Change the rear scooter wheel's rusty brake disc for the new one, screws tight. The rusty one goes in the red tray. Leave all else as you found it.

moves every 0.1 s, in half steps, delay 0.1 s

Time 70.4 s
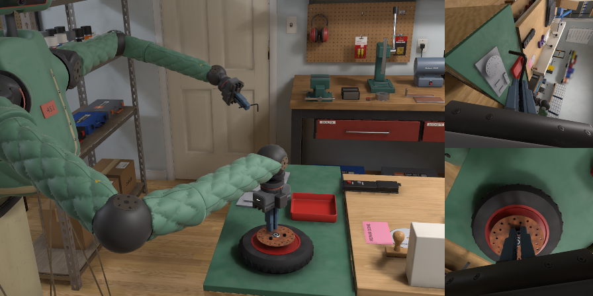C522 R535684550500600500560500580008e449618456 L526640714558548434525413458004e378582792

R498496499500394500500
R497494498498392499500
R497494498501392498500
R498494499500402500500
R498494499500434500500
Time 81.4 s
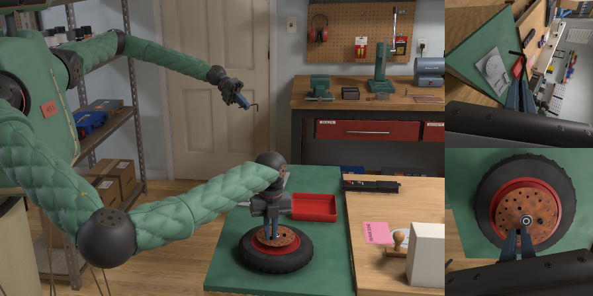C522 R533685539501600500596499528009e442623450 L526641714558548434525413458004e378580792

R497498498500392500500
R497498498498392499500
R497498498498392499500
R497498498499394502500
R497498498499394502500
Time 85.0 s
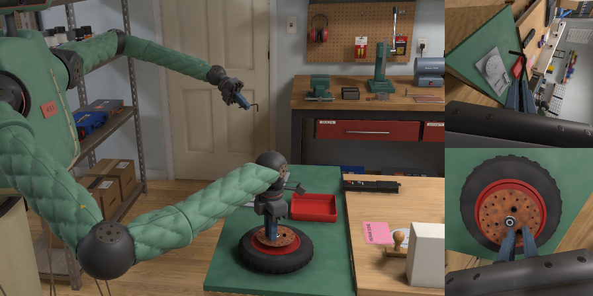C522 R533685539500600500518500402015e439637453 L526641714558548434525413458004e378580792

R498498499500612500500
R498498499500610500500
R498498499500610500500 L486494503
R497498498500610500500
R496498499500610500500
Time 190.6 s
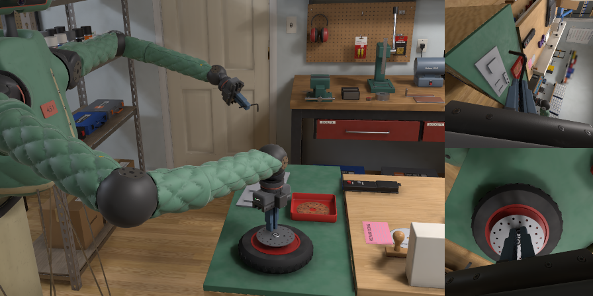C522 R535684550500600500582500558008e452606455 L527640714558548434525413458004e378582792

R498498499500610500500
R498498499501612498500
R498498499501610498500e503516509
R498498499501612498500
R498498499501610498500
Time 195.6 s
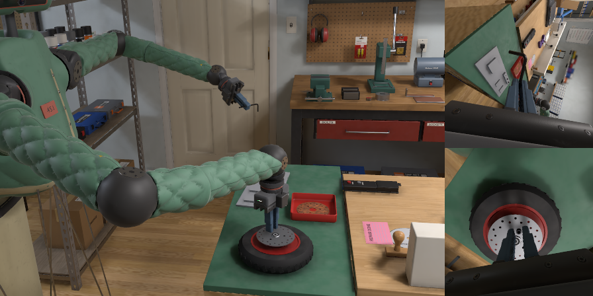C522 R535684550501600500546500589015e453604455 L526641714558548434525413458004e378581792

R497498498500390500500
R497498498500398500500e513488513
R497496498500436500500
R498496499500478500500
hold
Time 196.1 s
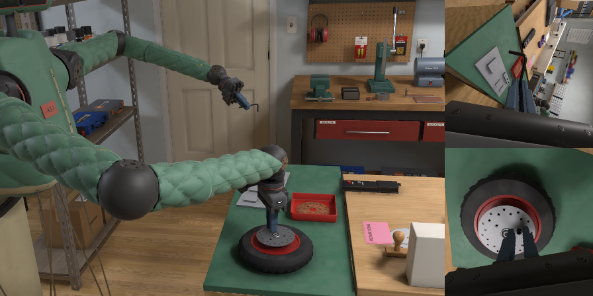C522 R535684550500600500469500595015e453601455 L527641714558548434525413458004e378581792

R498498499500500500485
hold
hold
hold
R497496498500508500500
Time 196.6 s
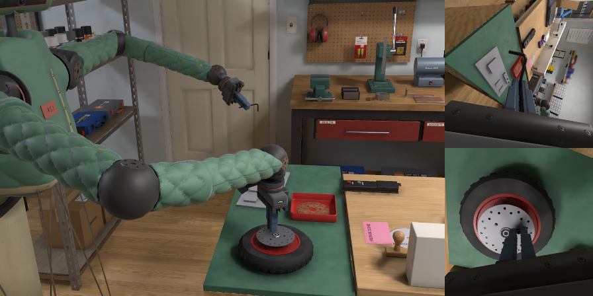C522 R535684550500600500467500595008e454601455 L527641714558548434525413458004e378581792

R497496498500546500500
R497498498500588500500
R497496498501606498500
R497496498501610498500
R497498498500610500500
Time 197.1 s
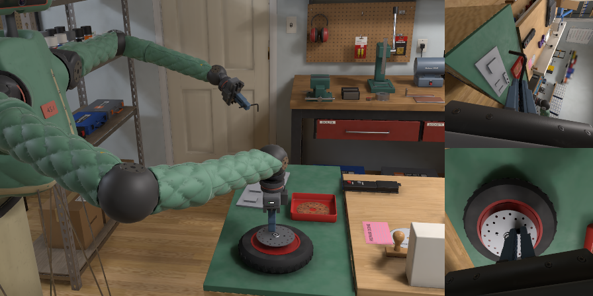C522 R535684550501600500532500595008e453604455 L527641714558548434525413458004e378581792

R498498499502610501500
R498498499502612501500e507516514
R498498499501610498500
R498498499501612498500
R498498499500610500500
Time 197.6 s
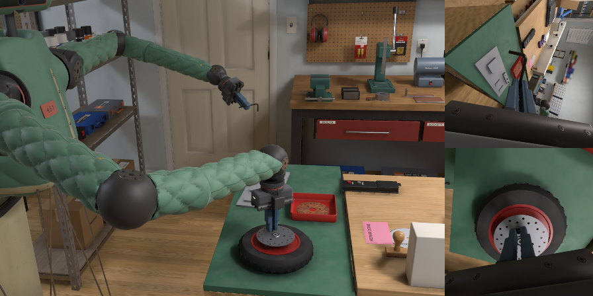C522 R535684549500600500598500520008e452608455 L526640714558548434525413458004e378582792

R498498499500610500500
R498498499501608498500
R500498500501612498500e506518513
R500498500501610498500
R500498500501612498500
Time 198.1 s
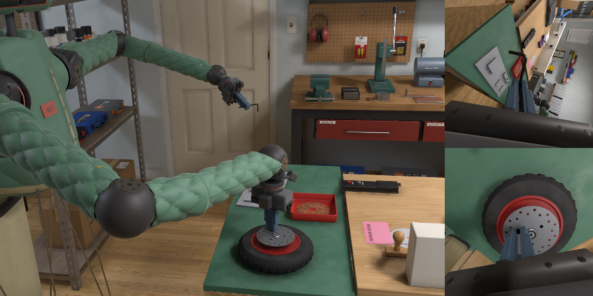C522 R534684549500600500574500433008e451611455 L526640714558548434525413458004e378582792

R500498500501610498500
R500498500501608498500
R501498498501608498500
R501498498501612498500e504518512
R501498498500612500500
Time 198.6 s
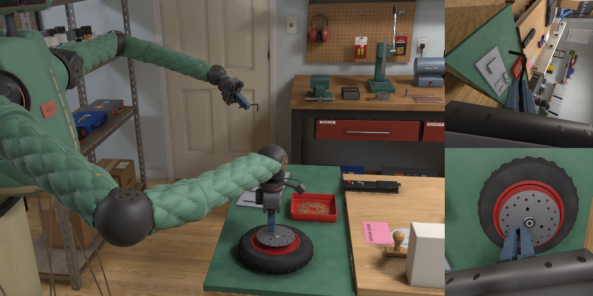C522 R534684550500600500480500402008e450617455 L526640714558548434525413458004e378582792

R499498497500612500500
R499498497499612497500
R499498497499610497500
R499498497500610500500
R499498497500612500500
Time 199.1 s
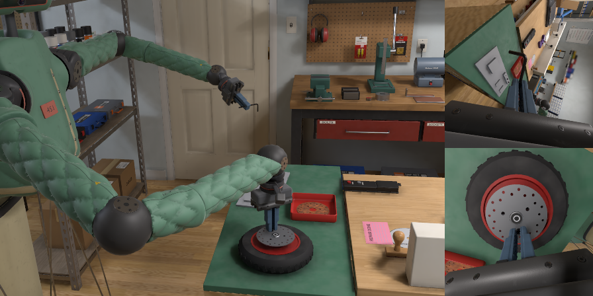C522 R534684550500600500405500469008e448622456 L526641714558548434525413458004e378582792

R499498497500604500500e502522516
R499498497501562498500
R499498497501522498500
R498498496500504500500
hold
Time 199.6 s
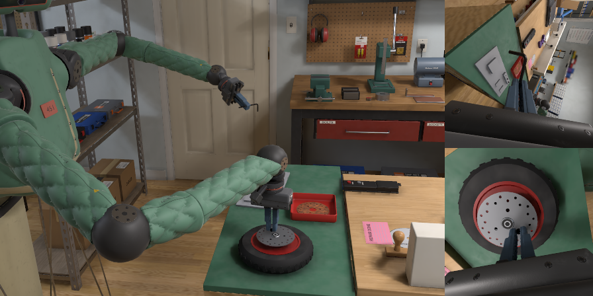C522 R535684550500600501408500538008e447626457 L526641714558548434525413458004e378582792

hold
R498498496498498499510
R498498496498498499507
R498496496500498500500
R498496499
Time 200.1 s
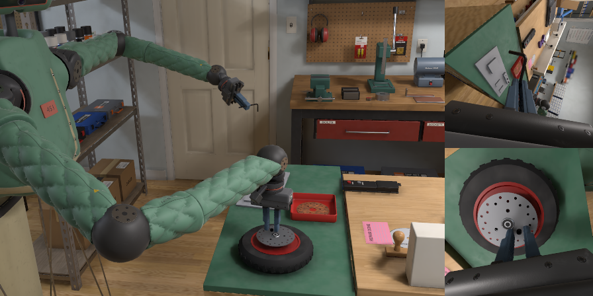C522 R535684549500600500408500539018e447626457 L526640714558548434525413458004e378582792

R497498501500492500500
R497498501500454500500 L485494504
R498496499500412500500
R497496498500392500500
R497498498500388500500
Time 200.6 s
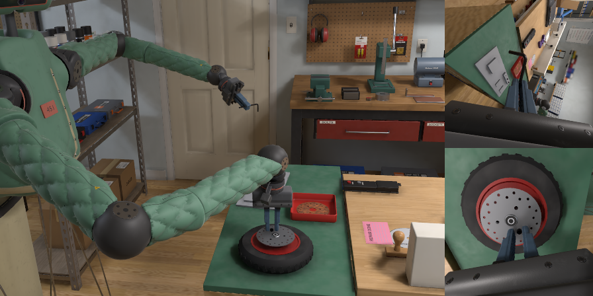C522 R535684550500600500400500495015e448624457 L527641714558548434525413458004e378583792

R498496499501390498500
R498496499501388498500e514474504
R497498498500390500500
R498496496498390499500
R497498498498388499500
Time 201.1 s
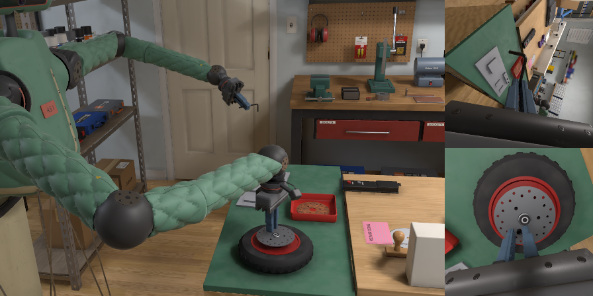C522 R534684550500600500464500407015e450617455 L527641714558548434525413458004e378582792

R498496499500390500500
R498498499500390500500
R498496499500392500500
R497496498500390500500
R497498498500390500500
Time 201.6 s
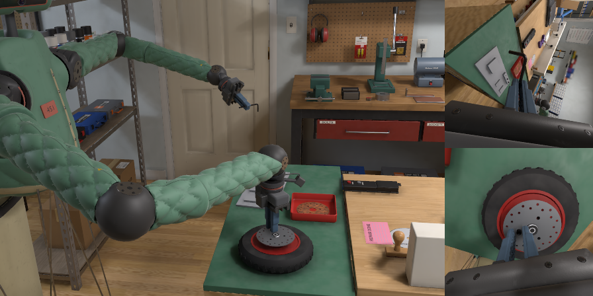C522 R535684550500600500563500422015e451612455 L527641714558548434525413458004e378582792

R497498498500390500500e514484512
R499496497500390500500
R499496497500390500500
R497498498500392500500
R498496499500390500500
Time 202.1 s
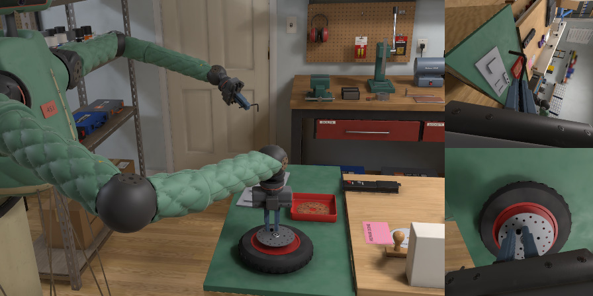C522 R535684550501600500599500514015e452607455 L527641714558548434525413458004e378582792

R498496499500388500500
R497498498500388500500
R497498498500392500500e513490513
R498496499500388500500
R498496499500390500500
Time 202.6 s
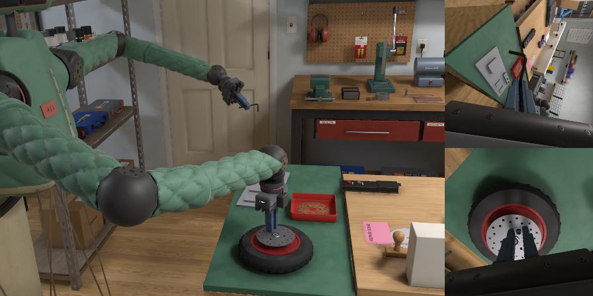C522 R535684550501600500537500593015e453604455 L527641714558548434525413458004e378582792

R497498498500388500500
R497498498500398500500
R497496498500438500500
R498496499500478500500
hold
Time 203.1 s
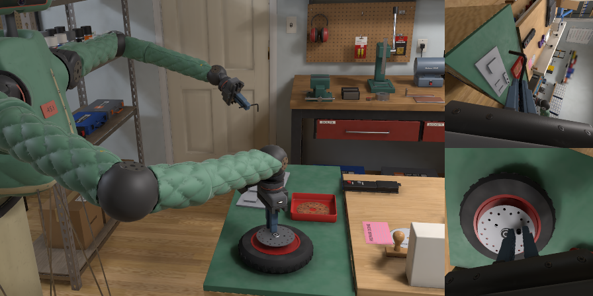C522 R534684550500600500468500595015e453602455 L527641714558548434525413458004e378582792

R498498499500500500485
hold
hold
hold
R497496498500508500500
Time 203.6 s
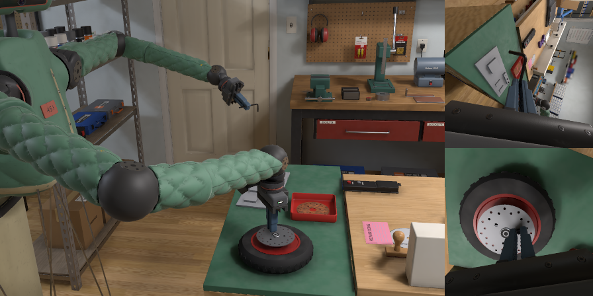C522 R535684550500600500468500595008e453602455 L527641714558548434525413458004e378582792

R497496498500546500500e510504514
R497498498500588500500
R497498498501608498500
R497496498501608498500
R497496498500612500500
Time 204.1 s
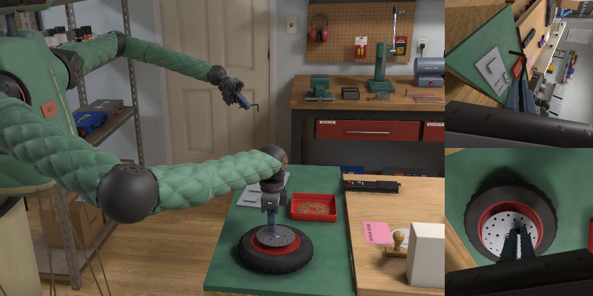C522 R535684550501600500532500595008e453603455 L527641714558548434525413458004e378582792

R498498499502610501500e509516516
R498498499502612501500
R498498499501612498500
R498498499501608498500
R498498499500612500500
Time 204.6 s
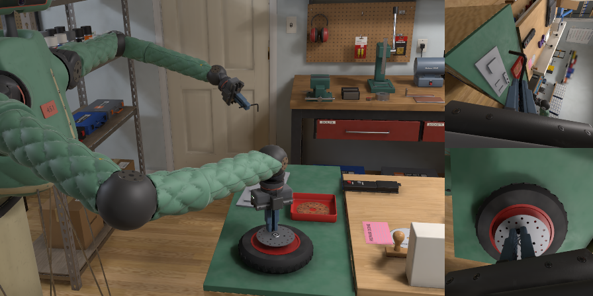C522 R534684549500600500598500520008e452607455 L527641714558548434525413458004e378582792

R498498499500612500500
R498498499501612498500
R498498499501610498500e503514509
R498498499501608498500
R500498500501610498500
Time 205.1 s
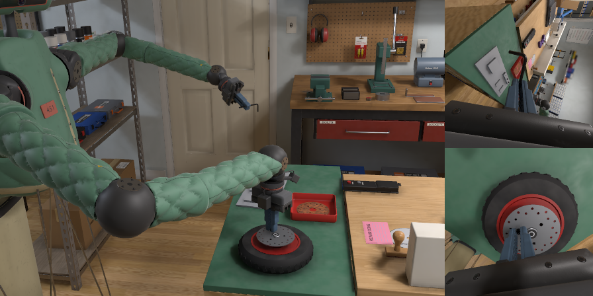C522 R534684550500600500558500419008e451612455 L526641714558548434525413458004e378582792

R500498500501610498500
R500498500500610500500
R498498499500610500500
R501498498501608498500
R499498497501610498500
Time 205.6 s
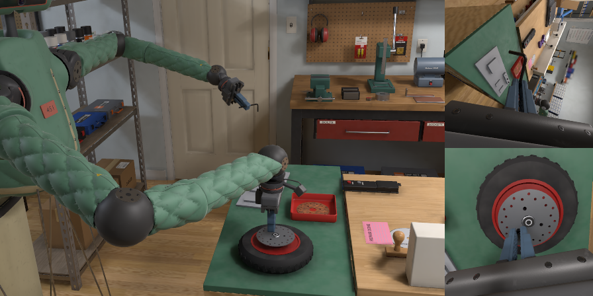C522 R534684550500600500459500409008e449618456 L526641714558548434525413458004e378583792

R499498497501612498500e504518512
R499498497500610500500
R499498497500612500500
R499498497500610500500
R499498497500612500500
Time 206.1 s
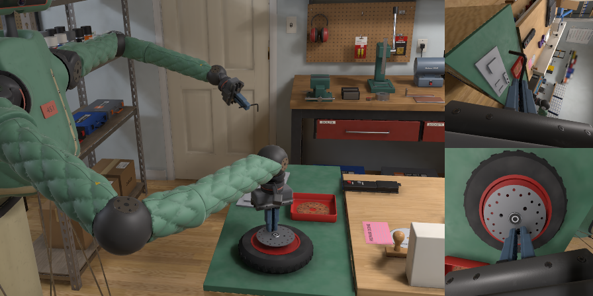C522 R534684550500600501400500491008e448623456 L526641714558548434525413458004e378582792

R499498497498600499500
R499498497498562499500
R499498497501522498500
hold
hold
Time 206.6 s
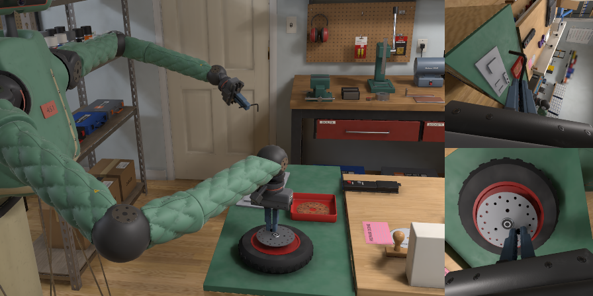C522 R535684550500600501408500539008e447627457 L526641714558548434525413458004e378582792

R498498496500498500510
R498498496500498500507
hold
hold
R497496501498492499500
R497496501498454499500
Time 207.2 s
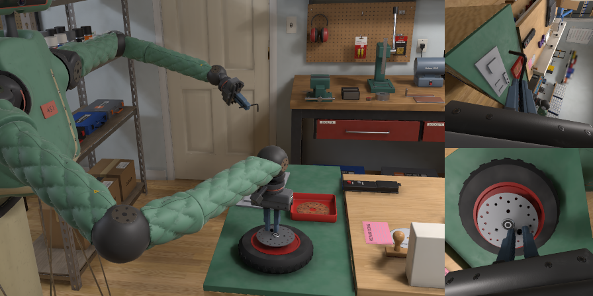C522 R535685549500600501407500538015e447627457 L527641714558548434525413458004e378582792

R497496501500414500500
R497496498500394500500
R497498498500390500500e514476507
R498496499500392500500
R499498497500392500500
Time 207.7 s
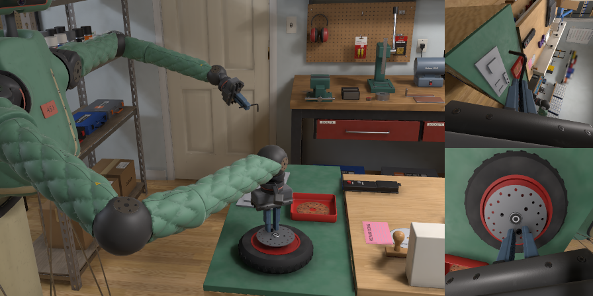C522 R535684550500600500415500448015e449620456 L527640714558548434525413458004e378582792

R498498496500390500500
R497496498500392500500
R497496501500392500500
R498496499500392500500
R498496499501392498500e515480510
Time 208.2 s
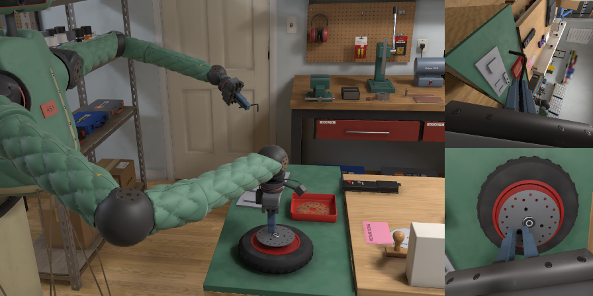C522 R535684550500600500492500400015e450616456 L527641714558548434525413458004e378583792

R497498498501392498500
R498496496500390500500
R497498498500392500500
R498498499500394500500
R497498498500394500500
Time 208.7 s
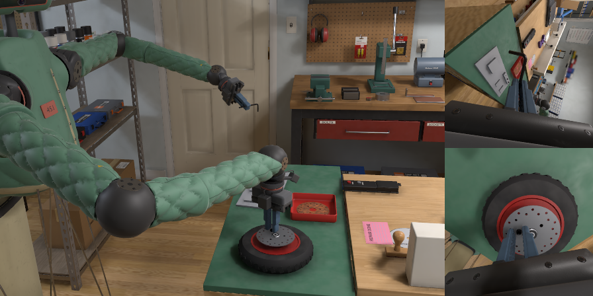C522 R535685550500600500581500442015e451611455 L527641714558548434525413458004e378582792

R498496499500394500500
R497496498500392500500
R497496498500392500500e512484511
R499496497500392500500
R499498497500392500500
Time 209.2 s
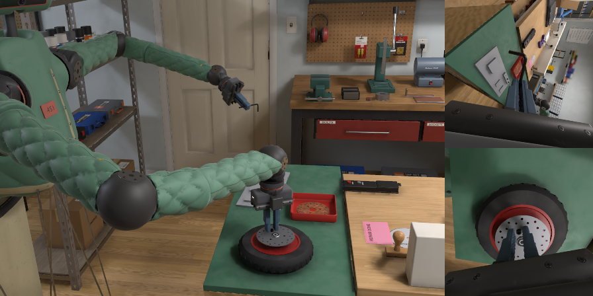C522 R535684550500600500592500539015e452607455 L527641714558548434525413458004e378582792

R498498499500392500500
R497496498500390500500
R497496498500398500500
R497498498500436500500
hold
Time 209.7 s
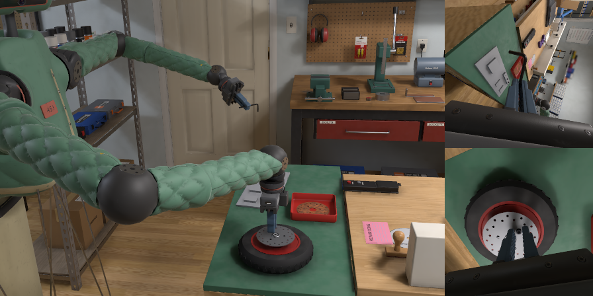C522 R535684550500600500521500598015e453603455 L527641714558548434525413458004e378582792

R498498499
R498498499500500500485
hold
hold
hold
hold
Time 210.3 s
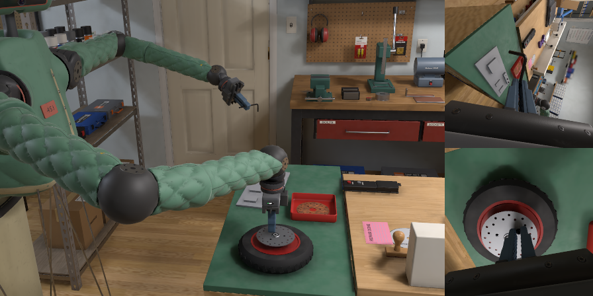C522 R535685550500600500517500599008e453603455 L527641714558548434525413458004e378582792

hold
R497496498500508500500
R497496498500546500500
R498496499500586500500e507510512
R498496499501604498500
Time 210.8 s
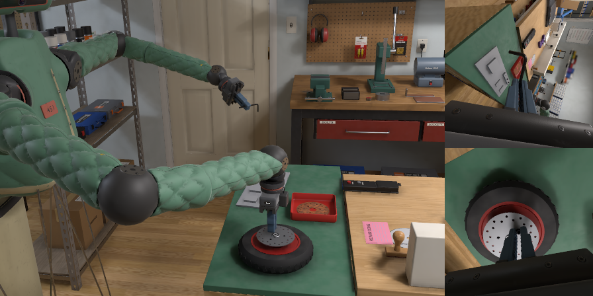C522 R535685550500600500541500591008e453604455 L527641714558548434525413458004e378582792

R498496499501606498500
R498496499500610500500
R498496499500608500500
R498496499501610498500e503516509
R498496499501610498500
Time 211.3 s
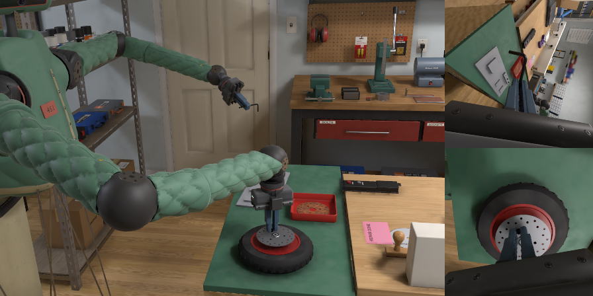C522 R534685549500600500600500503008e452608455 L527641714558548434525413458004e378582792

R498496499501608498500
R498496499501610498500
R498496499500608500500
R498496499500610500500e506516513
R498496499501608498500
